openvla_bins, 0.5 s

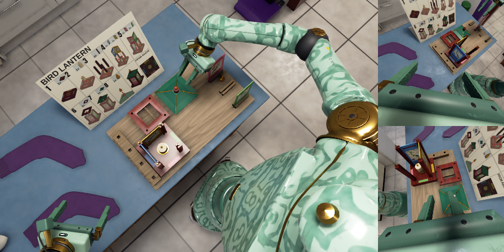R -15 -173 903, -45 58 68, -67 -72 17, 34. L -283 225 688, 8 -44 89, 99 12 -3, 110. Base. Camera 1938, 0 -22 -98

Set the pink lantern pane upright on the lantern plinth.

197 75 161 126 125 128 79 128 128 128 128 128 128 255 128 128 128
